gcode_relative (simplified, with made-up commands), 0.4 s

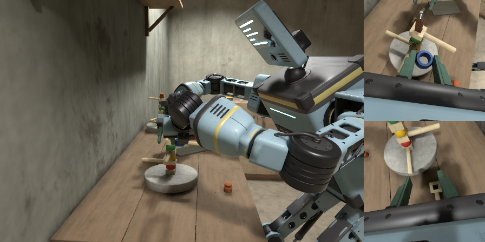R 572 -199 885, 24 73 -64, 95 -31 0, 53. L 561 48 961, -5 -76 -65, -100 6 1, 33. Base. Camera 705 884 1225, -17 -96 -23, -98 18 0

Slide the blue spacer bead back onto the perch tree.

T1 G91 G1 X10.1 Y-20.8 Z-47.0 A0.1 B0.0 C-0.4 S52.7
T2 G91 G1 X14.0 Y-58.2 Z54.2 A0.0 B0.0 C0.0 S25.7
